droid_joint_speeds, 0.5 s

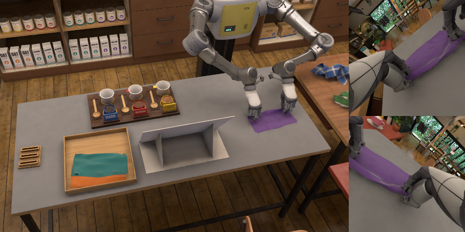R joints 93 45 -115 112 34 -59 116, 676 -92 838, 8 0 -100, 100 -2 8, 16, tips 16 35 134, 26 67 135, 7 67 135, -11 43 71. L joints 60 45 -74 112 27 -75 83, 674 98 838, 10 -1 -99, -99 7 -10, 14, tips 16 -35 134, 26 -66 135, 6 -66 135, -11 -43 70. Torso joints 650. Base. Camera 1786 -899 2231, -64 21 -74, 27 96 3

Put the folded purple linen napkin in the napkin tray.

[0.00, 0.00, 0.00, 0.01, -0.01, -0.01, 0.01, 0.95, 0.002, 0.014, 0.001, -0.001, -0.013, 0.000, 0.000, -0.013, 0.000, 0.000, 0.000, 0.000, 0.00, 0.00, 0.00, 0.00, 0.00, 0.00, 0.00, 0.95, 0.003, -0.013, -0.001, 0.000, 0.010, -0.001, 0.000, 0.010, 0.000, 0.000, 0.000, 0.000, 0.000, 0.000, 0.000, 0.000]
